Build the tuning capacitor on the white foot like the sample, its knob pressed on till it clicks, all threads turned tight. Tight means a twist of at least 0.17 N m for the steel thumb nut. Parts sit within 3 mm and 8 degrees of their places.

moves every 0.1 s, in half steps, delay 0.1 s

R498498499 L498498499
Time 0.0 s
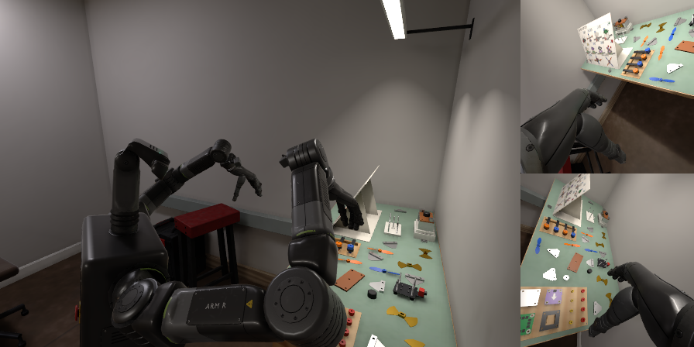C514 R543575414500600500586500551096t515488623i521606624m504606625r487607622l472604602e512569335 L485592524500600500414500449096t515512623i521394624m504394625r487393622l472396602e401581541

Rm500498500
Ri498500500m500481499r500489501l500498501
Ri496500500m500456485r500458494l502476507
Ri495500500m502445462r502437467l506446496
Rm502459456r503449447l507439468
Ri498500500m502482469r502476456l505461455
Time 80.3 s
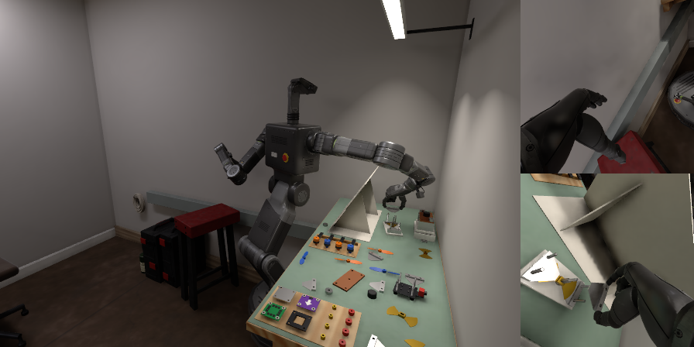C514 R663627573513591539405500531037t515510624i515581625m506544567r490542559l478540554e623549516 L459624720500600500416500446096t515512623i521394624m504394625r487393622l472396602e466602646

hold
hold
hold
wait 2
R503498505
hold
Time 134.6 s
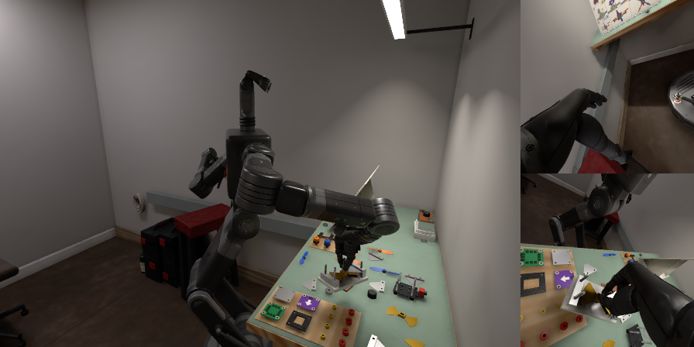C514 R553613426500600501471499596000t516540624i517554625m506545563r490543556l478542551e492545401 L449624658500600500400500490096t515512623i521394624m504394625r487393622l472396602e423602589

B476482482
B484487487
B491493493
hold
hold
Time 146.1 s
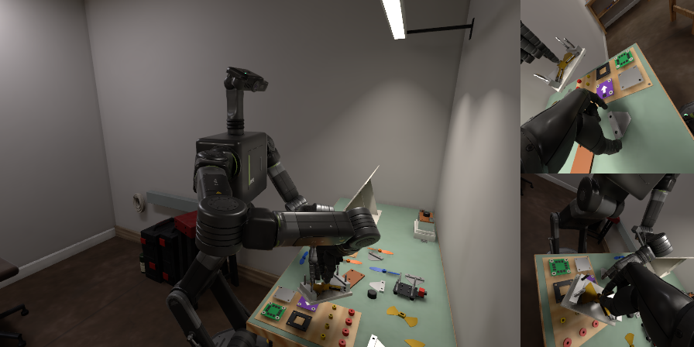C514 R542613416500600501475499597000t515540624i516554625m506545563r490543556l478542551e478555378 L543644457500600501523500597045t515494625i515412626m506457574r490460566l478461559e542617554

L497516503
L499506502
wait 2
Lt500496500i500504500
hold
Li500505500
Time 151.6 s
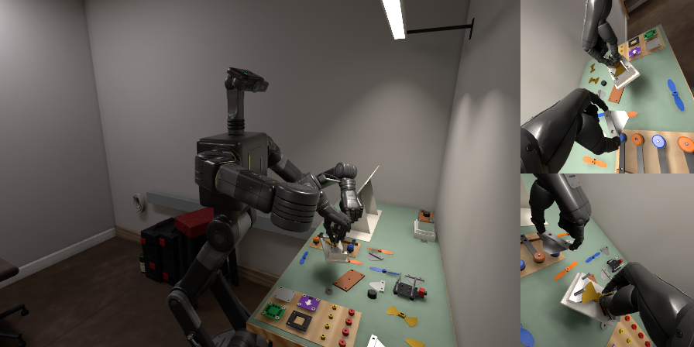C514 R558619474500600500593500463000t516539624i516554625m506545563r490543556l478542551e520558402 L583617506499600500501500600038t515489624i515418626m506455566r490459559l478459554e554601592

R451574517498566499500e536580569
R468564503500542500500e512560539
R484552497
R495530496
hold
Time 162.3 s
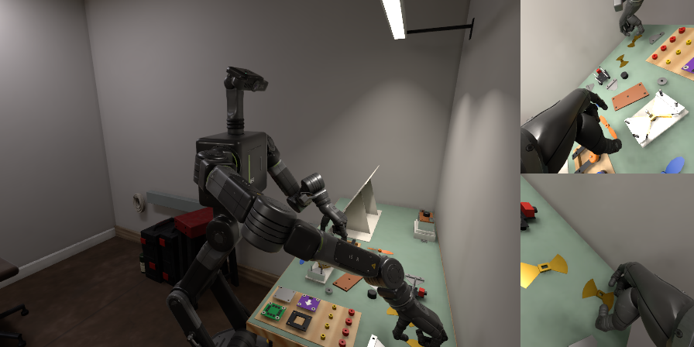C514 R594644391499600500596501472019t517522606i517570608m506544574r490540566l479539560e502560388 L572622489500600501430499571044t515493625i515413626m506456571r490460564l478459557e551610577

L643478517
Rt500499500 L626480510498496499500m500500501l501500501
Rt500503500 L604480507498484499500
Rt500503500 L575484507498482499500l500501501
R498496501t500502499i501497499m500500499r500500499l500500499 L550488508498486499500l500501501
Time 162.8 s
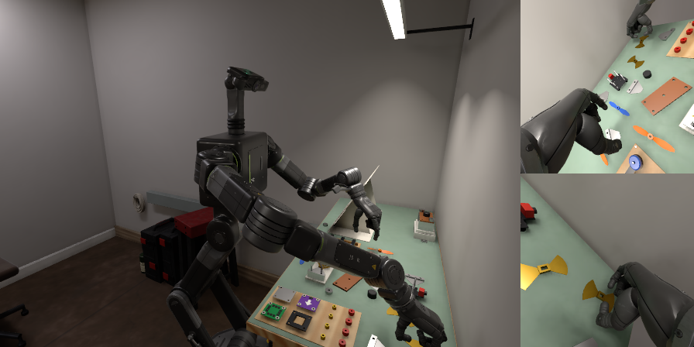C514 R595644391500600500596500472015t517525607i517567608m506544574r490540566l479539560e501560388 L602618492500600500437500578044t515494625i515413626m506456574r490460566l479460558e560601577

Rt500501500i500500501m499500500r500500501l500501500 L525494507
Rt500502499i500498499m500500499r500500499l500500499 L510496503
Rt500501500i499501500m500500501r500500501l500500501
Ri500501500
hold
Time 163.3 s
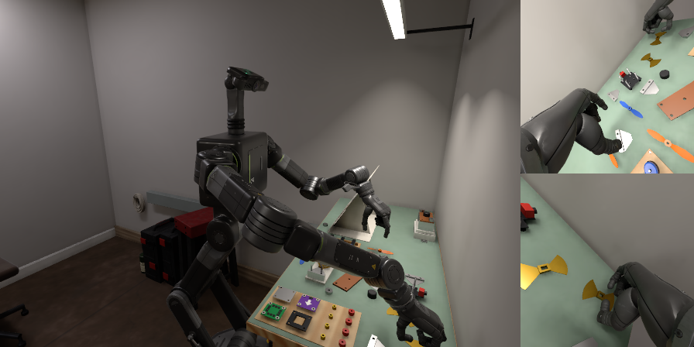C514 R595644391500600500596500472012t517527606i517566608m506544574r490540566l479539560e501560388 L607617493500600500434500575044t515494625i515413626m506456574r490460566l478461559e561600576

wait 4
R502510501
R504524501498498499500
R504532501 L498500501
R501530502
R499520502
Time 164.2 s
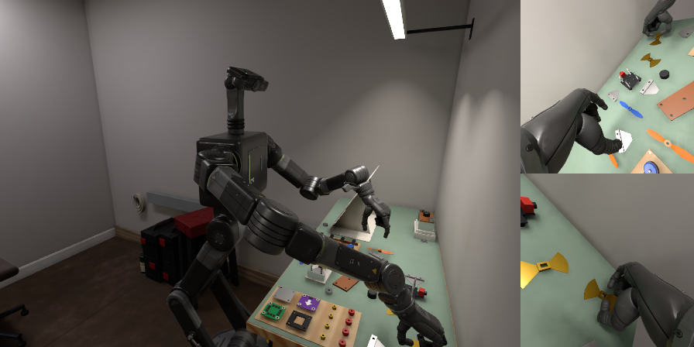C514 R595649390500600500596500473013t517527606i518566608m506544574r490540567l479539560e503563390 L607617493500600500434500575044t515494625i515413626m506456574r490460566l478461559e561600576

R497514503
hold
hold
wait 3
R498496499
hold
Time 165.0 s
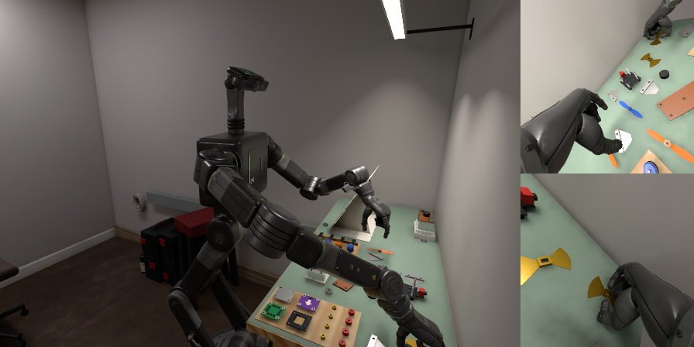C514 R595651391500600500596500473013t517527606i518566608m506544574r490540567l479539560e503564390 L607617493500600500434500575044t515494625i515413626m506456574r490460566l478461559e561600576

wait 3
R499500502
hold
hold
R498498501
hold
hold
Rt500504500i500495500
hold
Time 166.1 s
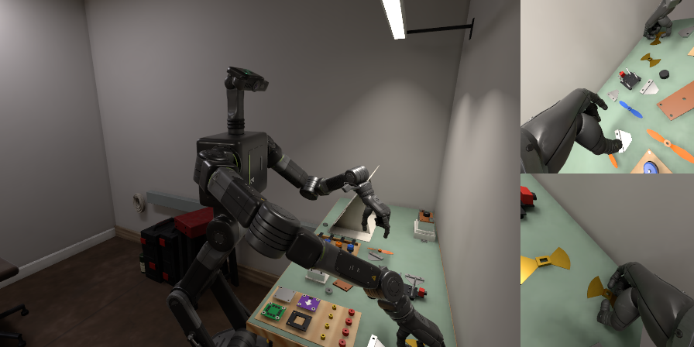C514 R595651390500600500596500473013t517527606i518566608m506544574r490540567l479539560e503564390 L607617493500600500434500575044t515494625i515413626m506456574r490460566l478461559e561600576

Rt501504500
Rt501503500i501495500
Ri501495500
Rt500502500
Rt500499500i499500500
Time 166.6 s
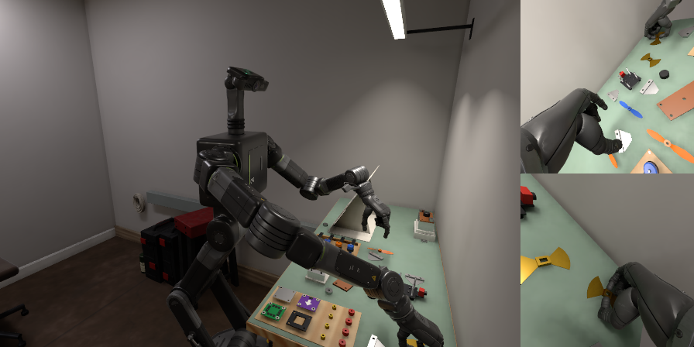C514 R595651390500600500596500473004t518532606i519559608m506544574r490540567l479539560e503564390 L607617493500600500434500575044t515494625i515413626m506456574r490460566l478461559e561600576

Rt500501499i500498499m500500499r500500499l500500499
Rt500503498i500496498m500500497r500500497l501500497
Rt500505497i501495497
R499496502m500500497r500500497
R499492502t500505498i501494497m500500497r500500497l501500497
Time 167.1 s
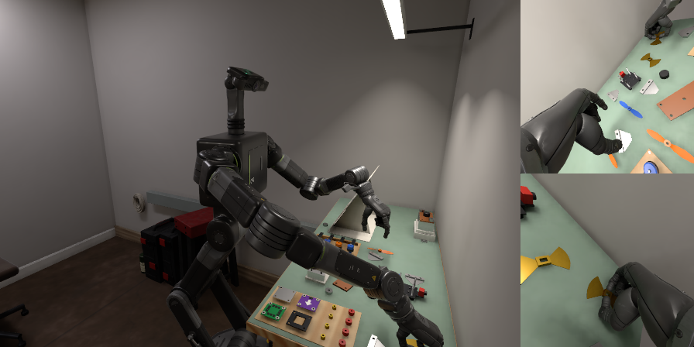C514 R595651390500600500596500473003t518533605i518559607m506544572r490540564l479539557e503564390 L607617493500600500434500575044t515494625i515413626m506456574r490460566l478461559e561600576

R499482504m500500497r500500497
R496466505i501493497m500500497r500500497
R486456525500504500500m500500497r500500497l500500498
R469454558500512500500
R450458594500520500500m500500497r500501497l500500498e478482483
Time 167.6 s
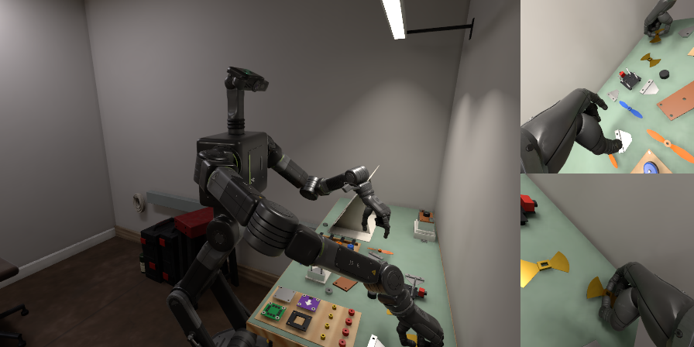C514 R593645394500600500595500470002t518534606i518559608m506544567r491540559l479539554e500561388 L607617492500600500434500575044t515494625i515413626m506456574r490460566l478461559e561600576

R438458619500528500500
R432458634500532500500m500500497l500501498
R431458638500536500500
R431460638499536502500m500501498r499501499e539506524
R431460638501534502500e555506535 L499498502
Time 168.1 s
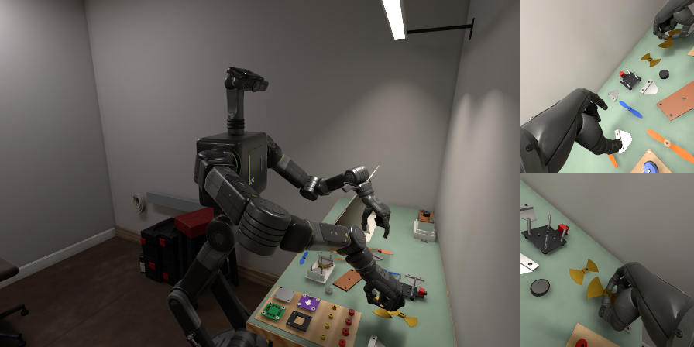C514 R580636421501600500586499449002t518534606i518559608m506544563r491541557l479540552e500561388 L607617493500600500434500575044t515494625i515413626m506456574r490460566l478461559e561600576

R431462638501528502500r499502499l500501499e564506544
R431464638499518502500
R430470640499506502500
R429478638499492502500
R432490628499482502500e560522565
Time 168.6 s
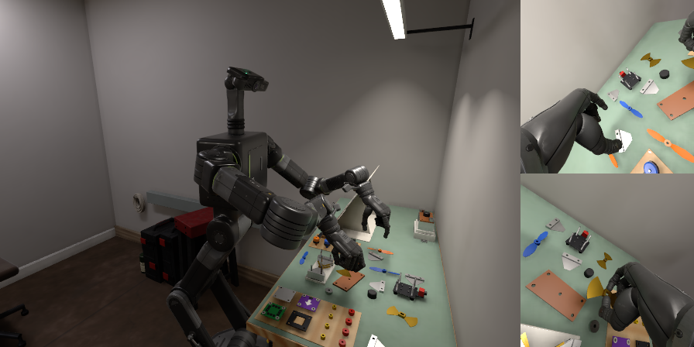C514 R562627457501600500578499437003t518534606i518559608m506545562r490542556l478541551e515564400 L607617493500600500434500575044t515494625i515413626m506456574r490460566l478461559e561600576

R442502608499478502500e550520558
R456514579501480502500e534520547
R471524550501486502500
R485522525499492502500
R493514508500496500500
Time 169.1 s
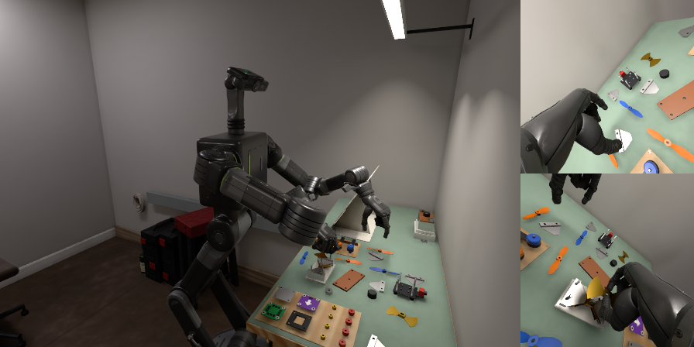C514 R553630474500600500585500448003t518534606i518559608m506545562r490542556l478541551e523569410 L607617493500600500434500575044t515494625i515413626m506456574r490460566l478461559e561600576

hold
hold
hold
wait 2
R499498498
hold
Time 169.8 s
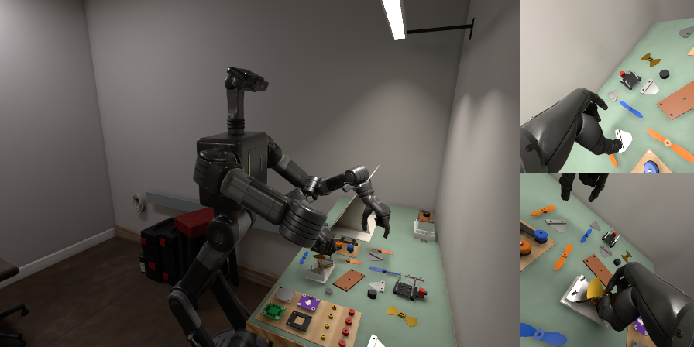C514 R553631474500600500586500449003t518534606i518559608m506545562r490542556l478541551e523570410 L607617493500600499434500575044t515494625i515413626m506456574r490460566l478461559e561600576

hold
hold
R496500501
R496502501
R496506501
R498508499
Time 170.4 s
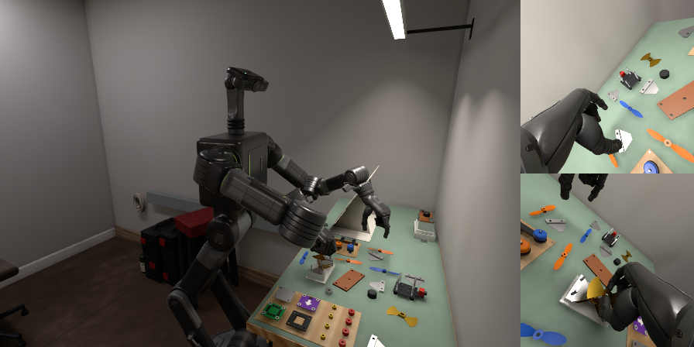C514 R553632474500600500586500449003t518534606i518559608m506545562r490542556l478541551e523570410 L607617493500600499434500575044t515494625i515413626m506456574r490460566l478461559e561600576

R498508499
R498510499
R498514499
R498518499
R498518499
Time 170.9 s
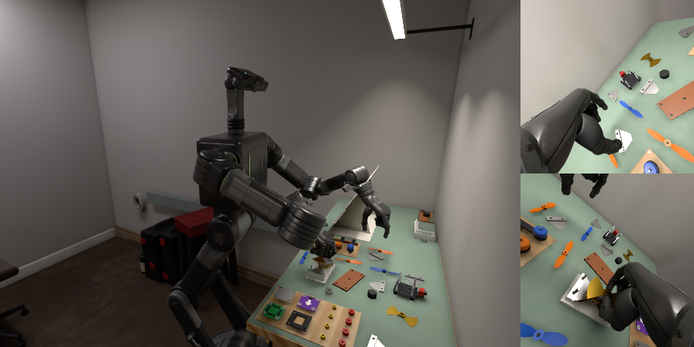C514 R553635474500600500586500449003t518534606i518559608m506545562r490542556l478541551e522572410 L607617493500600500434500575044t515494625i515413626m506456574r490460566l478461559e561600576

R498518499
R498514501
R498512501
R498510499
R496510499
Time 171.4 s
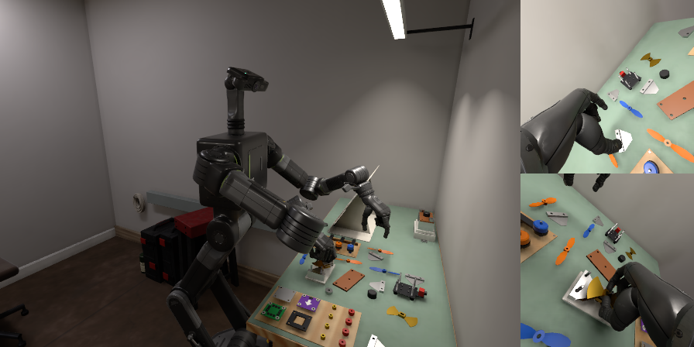C514 R553639474500600500586500449003t518534606i518559608m506545562r490542556l478541551e521574411 L607617493500600500434500575044t515494625i515413626m506456574r490460566l478461559e561600576

R496514499e501500502
R498516499
R498514501
R498510501
hold
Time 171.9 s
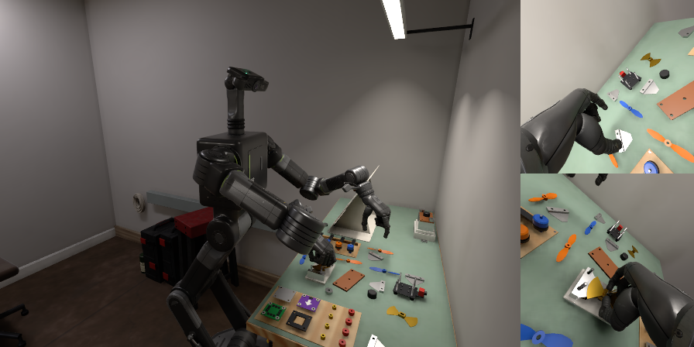C514 R553642474500600500586500449003t518534606i518559608m506545562r490542556l478541551e521575411 L607617493500600499434500575044t515494625i515413626m506456574r490460566l478461559e561600576

hold
hold
Rt500502499i501496498 L504518509509502490500t500501500i500499500
R498494499t500499500i500499500 L510542515516506480500
R498474499i500501500 L518566511525508472500
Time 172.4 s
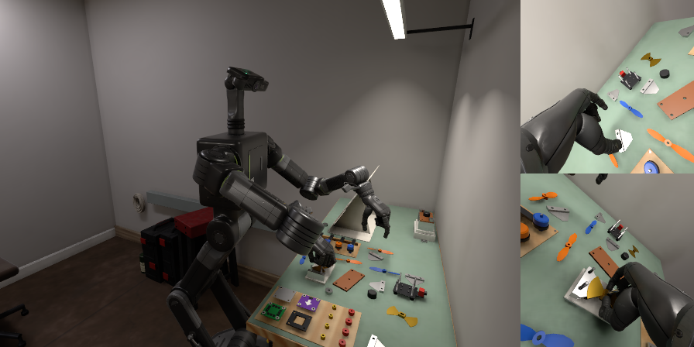C514 R553643474500600500586500449003t518534606i518559608m506545562r490542556l478541551e521575411 L608619494503600503434500575044t515494625i515413626m506456574r490460566l478461559e560601577

R498448499t500498500i500502500 L522576504526508468500
R499430498t500497500i500502500 L521576514520512473500
R501428490500496500500t500496500i499505500m500499505r500498503l501498502e503456482 L516568532513518483500
R511440464500476500500m500498507r500498506l500498505e475438443 L512550539504518493500
R521452429500454500500m500498508r500498506e434422404 L506536531501514498500
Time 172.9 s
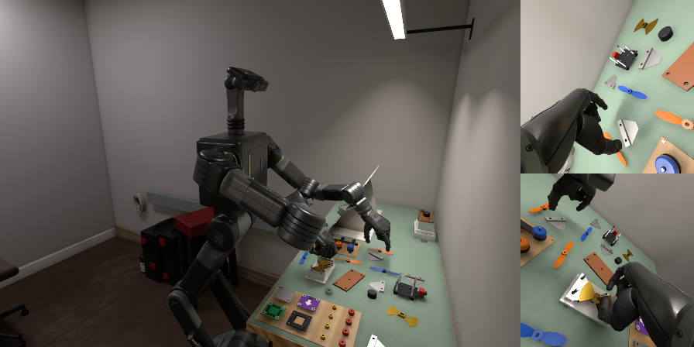C514 R553630473500600500587500451009t518529606i518563608m506544565r490541558l479540552e521567407 L614636499523596517442500582045t515494625i515413626m506456574r490460566l478461559e557603582

R526468389500432500500m500500506r500500503e381418374 L501516517
R525480365502418501500m500501505r500500502l500501503e344416371 L499506504
R520490358502414501500r500500502l501501503e337422394
R514496365502418501500e364426431
R511496389501432498500r500500502e405434462 Le500494500
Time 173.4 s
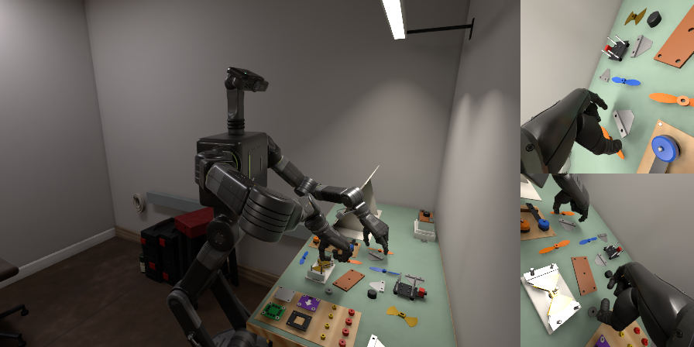C514 R558625446498600500600502507010t518529606i517565608m506543574r490540563l478540558e490548381 L614639502524596516446500584045t515494625i515413626m506456574r490460566l478461559e556603584

R509494417501450496500r500500502l500499501 L499498504
R507496440501462498500r500500502
R505496447500468500500
R505496445500468500500l501500501
R506492443500468500500e486494498
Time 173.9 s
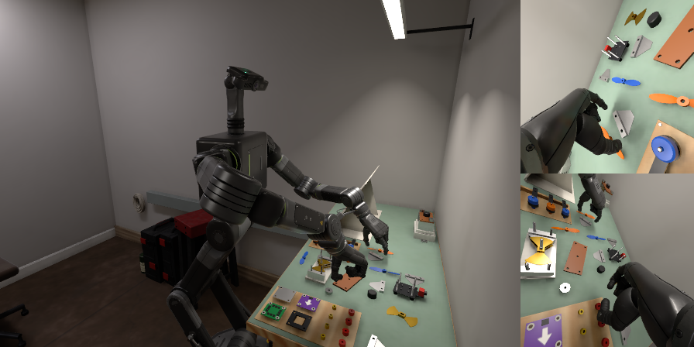C514 R560625427499600500590501543010t518529606i517565608m506544574r490540566l478539559e482537379 L614639502524596516446500584045t515494625i515413626m506456574r490460566l478461559e556602584

R509490442498468499500e472530490
R506488443500466500500e472544490
R505486447500468500500 Le500494500
R504488457500472500500
R503488476501482498500
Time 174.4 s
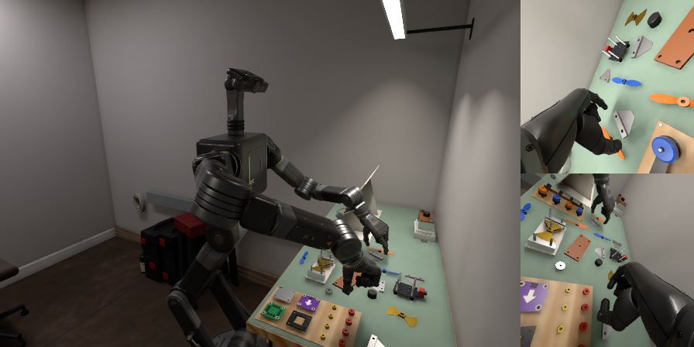C514 R562623414499600500577501564010t518529606i517565608m506544574r490540566l479539560e478542378 L614639502524596516446500584045t515494625i515413626m506456574r490460566l478461559e556602585

R500498492
hold
hold
hold
hold
hold
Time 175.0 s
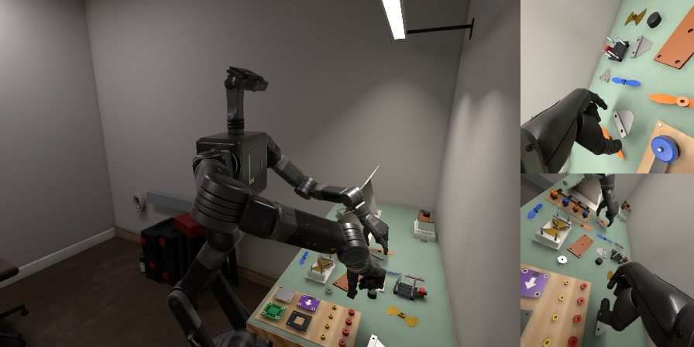C514 R563622412500600500573500568010t518529606i517565608m506544574r490540566l479539560e478544378 L614639502524596516446500584045t515494625i515413626m506456574r490460566l478461559e556603585

hold
R499498504
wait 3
L499512502500502500500
L502524501
L502534501
L500530500
L498522501
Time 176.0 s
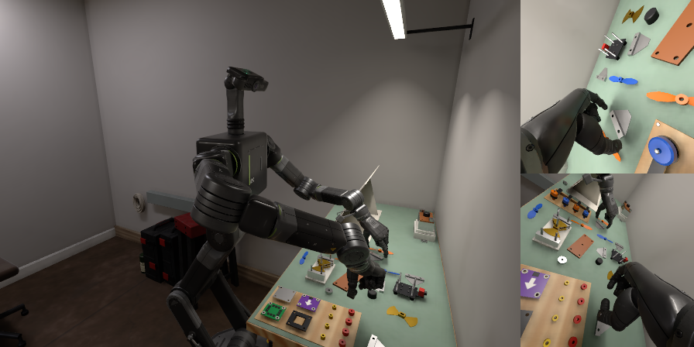C514 R563622412500600500573500568010t518529606i517565608m506544574r490540566l479539560e478544378 L615645502524596516447500585045t515494625i515413626m506456574r490460566l478461559e555604584

L497514503
hold
hold
hold
Lt500498500i500502500
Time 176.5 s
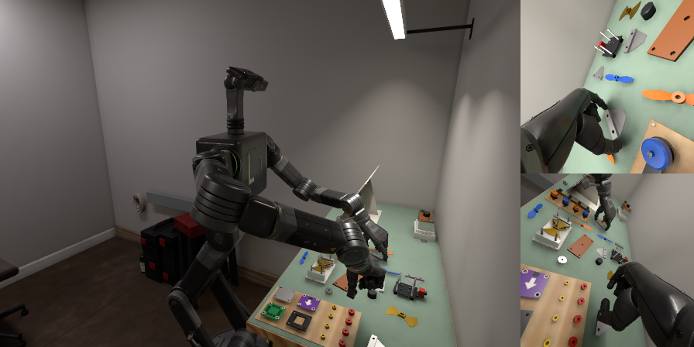C514 R563622412500600500573500568010t518529606i517565608m506544574r490540566l479539560e478544378 L615646501525596515447500585042t514493624i514415625m506456574r490460566l478461559e554604584

Lt500496500i500504500
hold
Li500504500
Lt500496500i500505500
hold
Lt501496500i501505500
Lt501496500i501505500
Lt501496500i501505500
Lt501496500i501505500
Lt501499500i501501500
L499502504t501495500i501506500m500500499r500500499l501500499
Lt501494500m500500497r500500497l501500497
Le516480509
Li501506500m500500497r500500497e532460518
L499502504t501494500i501506500m500500497r500500497l500500498e543444523
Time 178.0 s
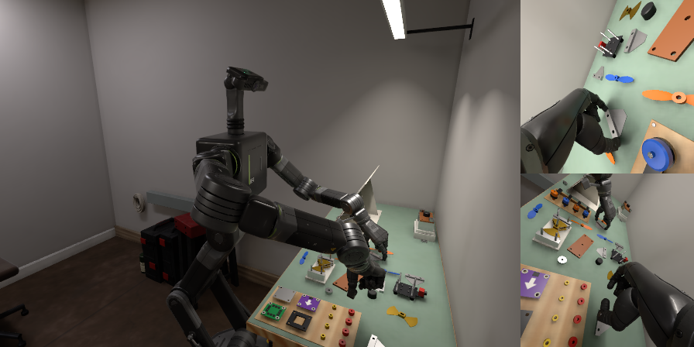C514 R563622412500600500573500568010t518529606i517565608m506544574r490540566l479539560e478544378 L615646501525596515447500585038t515490624i515418625m506456571r490460563l479461556e557601586

Le542442519
Lm500500497r500499498l500499498e540440514
Le536440511
Le536440506
Lm500500499r500499499e535440502
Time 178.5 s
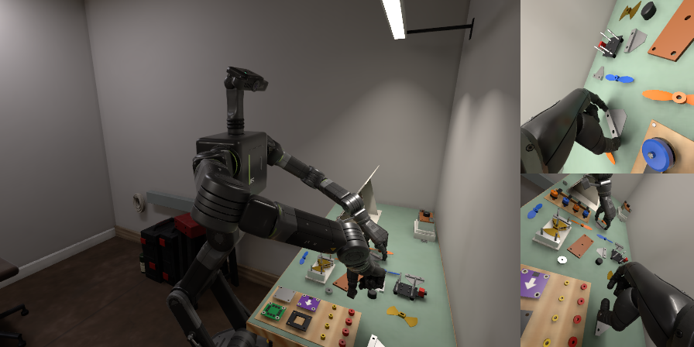C514 R563622412500600500573500568010t518529606i517565608m506544574r490540566l479539560e478544378 L615646501525596515447500585038t515490624i515419626m506456567r490459560l478459554e566587589

Le534440497
Le531442494
Le529442492
Le527442487
Le525442484
